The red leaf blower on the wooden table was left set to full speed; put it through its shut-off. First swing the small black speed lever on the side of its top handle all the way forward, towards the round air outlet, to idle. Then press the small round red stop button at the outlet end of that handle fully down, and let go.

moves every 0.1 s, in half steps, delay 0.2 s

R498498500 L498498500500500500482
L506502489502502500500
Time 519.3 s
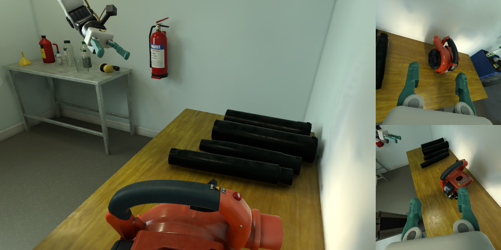C528 R422517292555556563580487441072e319513253 L452539423565542437440478423072e391449427

L518510473504506499464
L534518450506510499500
L547524433508512499470
L557526419508514499500
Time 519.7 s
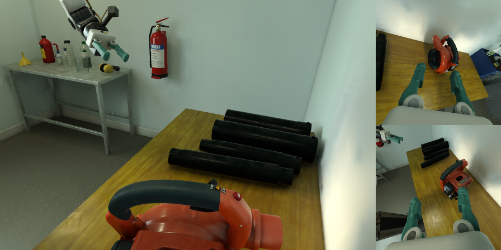C528 R422517292555556563580487441072e319513253 L456541418563544436437480425036e393450427

L562528410510516498478
L562528410512518498500
L564530408512518498500
L562528410510516498500
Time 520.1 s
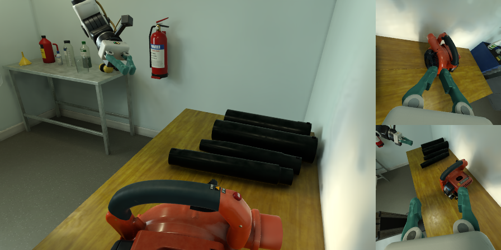C528 R422517292555556563580487441072e319513253 L468547401556547432429485431000e402454424

L562528408510516498500
L562528410511516496500
L564530410511516496500
L564532410512516498500e552548469
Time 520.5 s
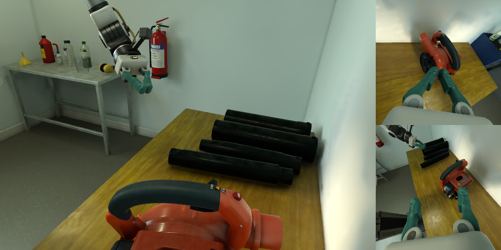C528 R422517292555556563580487441072e319513253 L481553383548552429421490439000e413461420

L562534410510516498500
L562534412510516498500
L561534415512516498500
L554532422510514496500
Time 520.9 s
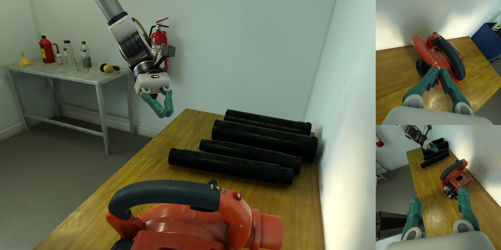C528 R422517292555556563580487441072e319513253 L494561365540556428414495449000e423471412

L546530433510512496500
L536524449508510497500
L528518463506508499500
L517510479
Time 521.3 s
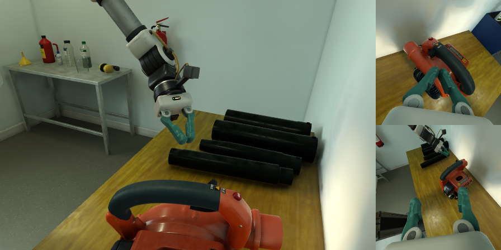C528 R422517292555556563580487441072e318513253 L504567351534560428410499457000e430482402

L507504493
hold
hold
hold
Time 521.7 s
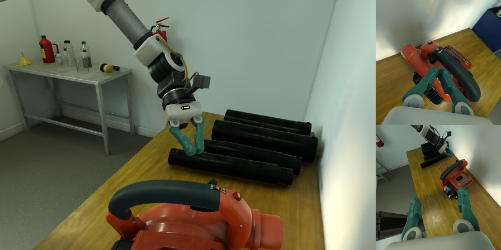C528 R422517292555556563580487441072e318513253 L507569347532561428409500459000e431486399

L498498500
L496498503
L496496503
hold
hold
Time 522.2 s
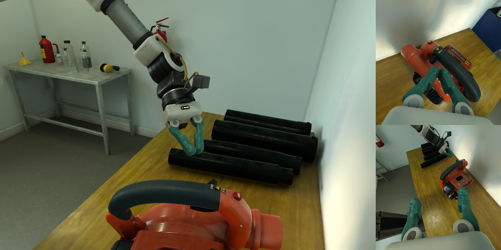C528 R422517292555556563580487441072e318513253 L507568348533561428409500459000e431486399

L498502502
L499516496
L500534490
L501554482
L503566479
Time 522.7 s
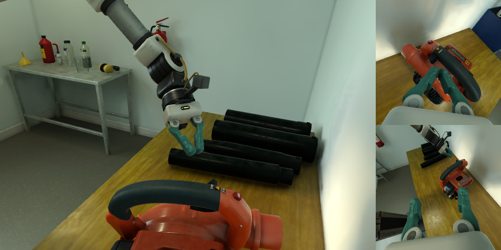C528 R422517292555556563580487441072e318513253 L507570347532561428409500459000e432488398

L507562479
L509552480
L511538482
L512526488
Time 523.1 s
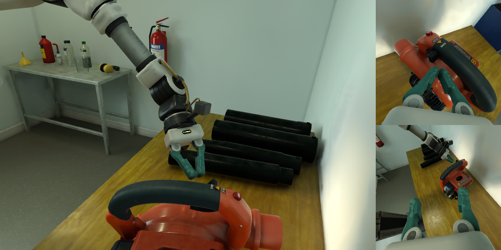C528 R422517292555556563580487441072e318513253 L508583343532561428409499459000e434501395

L515508493
L513494496
L508486499
L500484502
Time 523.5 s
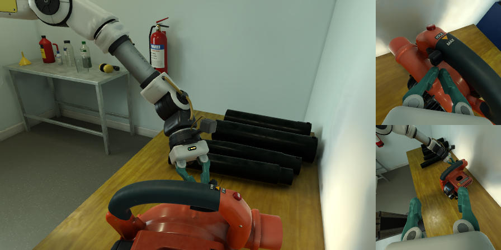C528 R422517292555556563580487441072e318513253 L512587340532561428409499459000e434507392

L500480502
L500478502
L500478502
L504478501
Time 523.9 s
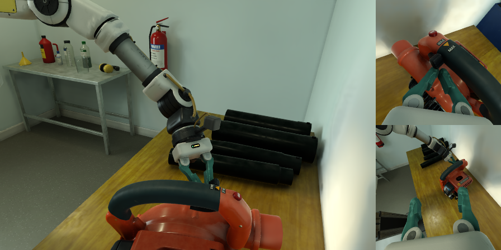C528 R422517292555556563580487441072e318513253 L512585340532561428409499459000e434505392

L510480500
L516482497
L512488498
hold
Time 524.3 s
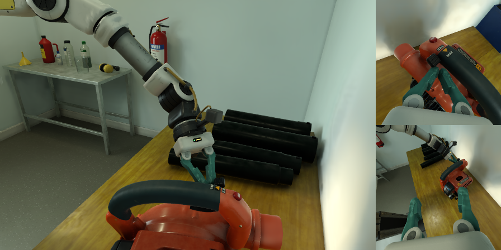C528 R422517292555555563580487441072e318513253 L514581340532561428409500459000e434505391

hold
hold
L496488503
L494478501500498498500
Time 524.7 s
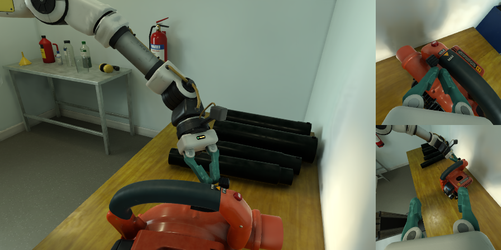C528 R422517292555555563580487441072e319513253 L515581339532561428409499459000e434505391

L496468501500494500500
L501460496500490500500
L516460487500484500500
L531466479502478502500
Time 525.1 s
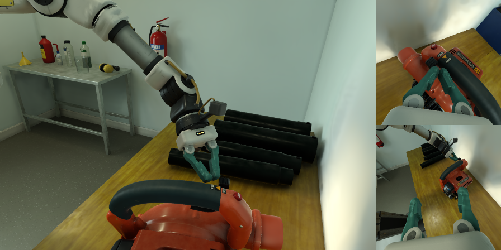C528 R422517292555556563580487441072e318513253 L515576339534561429410500456000e433498391

L544480470502472502500
L551492465502470502500
L551506467502470502500
L544512470502472500500
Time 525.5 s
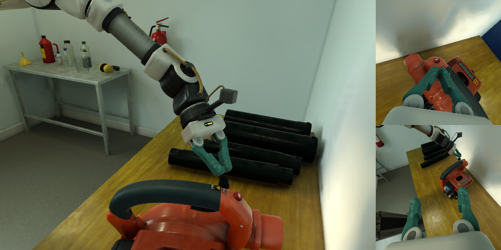C528 R422517292555556563580487441072e318513253 L522571334544563436418499443000e432501384

L527518479502478500500
L510520486502486500500
R497498505 L497520496500492500500
L492516501500496498500
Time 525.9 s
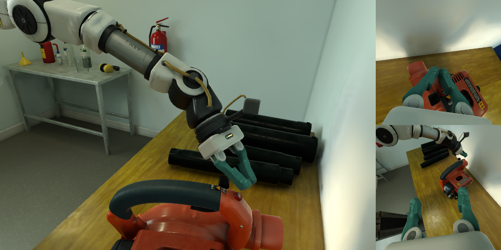C528 R422517292555556563580487441072e318513253 L530574329554564445429500430000e430516379

L489512504
L489510504
L489508504
L491506506
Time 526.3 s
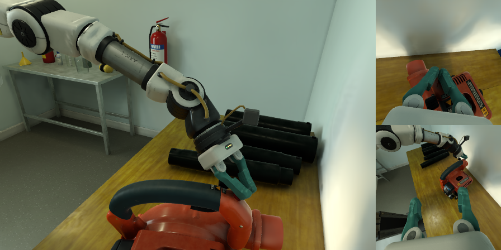C528 R422517292555556563580487441072e318513253 L529577328555564447430500428000e430515378

L491506506
hold
hold
L499494504
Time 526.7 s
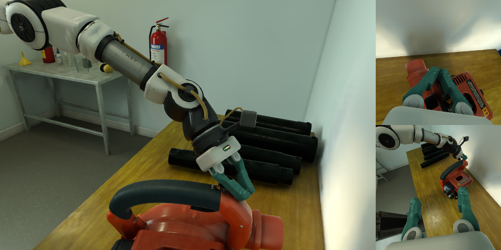C528 R422517292555555563580487441072e318513253 L529577328556563447431500428000e430514378

L505480503
L505460507
L499444516498500500540
L481430532498500498540e507384517
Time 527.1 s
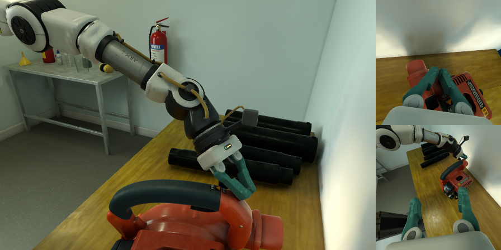C528 R422517292555555563580487441072e318513253 L530575328555564447431500428000e430514378

L463424543498500498540e497360539
L447428548498502498540e491370552
L447438548498502498540
L454450540498500498529
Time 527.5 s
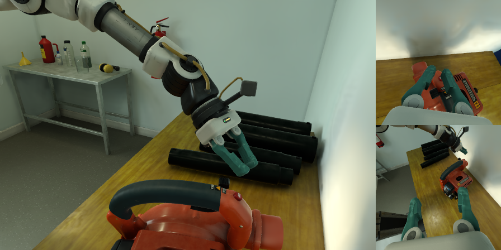C528 R422517292555555563580487441072e318513253 L526562334556562446431500428037e430489385

L461462533
L475478520
L490492510500502500500
hold
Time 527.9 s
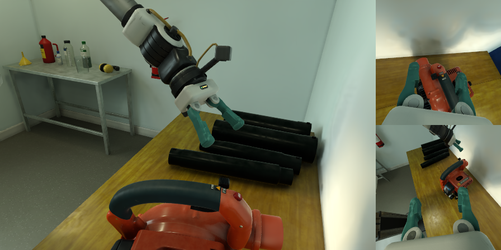C528 R421517292555555563580487441072e318513253 L517553341557561445431500428071e427476393

hold
hold
hold
hold
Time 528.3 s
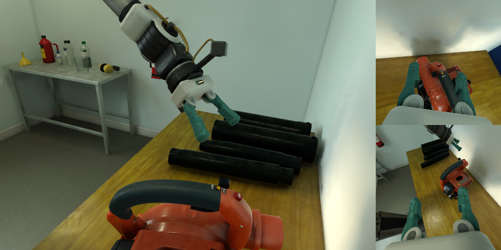C528 R422517292555556563580487441072e318513253 L517553342557561445430500428071e427476393

L494496503
hold
L496498503
hold
